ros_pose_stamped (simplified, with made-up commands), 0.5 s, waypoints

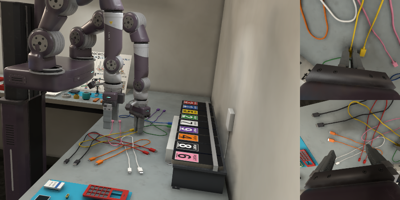R 318 -189 135, 0 0 -100, 0 100 0, 94. L 392 54 17, 0 0 -100, -79 61 0, 12. Base. Camera 585 -1233 523, -11 96 -26, 99 14 8
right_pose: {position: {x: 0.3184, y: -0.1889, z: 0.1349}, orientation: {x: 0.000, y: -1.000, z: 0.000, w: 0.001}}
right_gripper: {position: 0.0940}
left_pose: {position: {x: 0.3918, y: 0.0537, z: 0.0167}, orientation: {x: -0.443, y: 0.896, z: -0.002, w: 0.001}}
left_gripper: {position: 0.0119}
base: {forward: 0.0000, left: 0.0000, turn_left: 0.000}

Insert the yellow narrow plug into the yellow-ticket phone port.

right_pose: {position: {x: 0.3181, y: -0.1891, z: 0.1351}, orientation: {x: 0.000, y: -1.000, z: 0.001, w: 0.000}}
left_pose: {position: {x: 0.4365, y: 0.0948, z: 0.0805}, orientation: {x: -0.262, y: 0.965, z: -0.003, w: 0.001}}
left_gripper: {position: 0.0000}
